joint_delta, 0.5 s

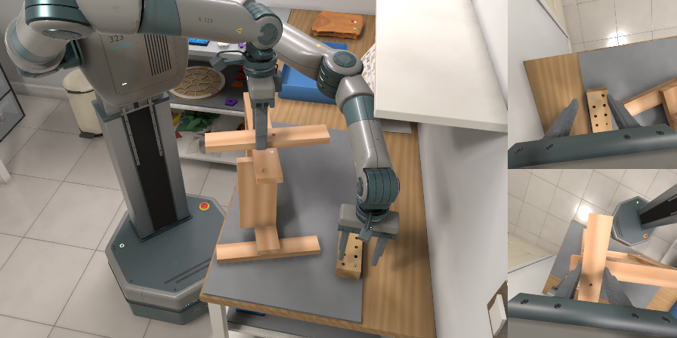R joints 126 -1 -112 92 125 -72 18, 527 110 1173, 5 -3 -100, -89 46 -5, 50. L joints 80 24 -90 55 -96 81 -14, 775 240 895, 0 0 -100, -71 -71 0, 70. Torso joints 770. Base. Camera 1152 -302 1818, -60 38 -71, 54 84 -1

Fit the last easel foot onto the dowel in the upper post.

R464517481472471500463490 B500500500
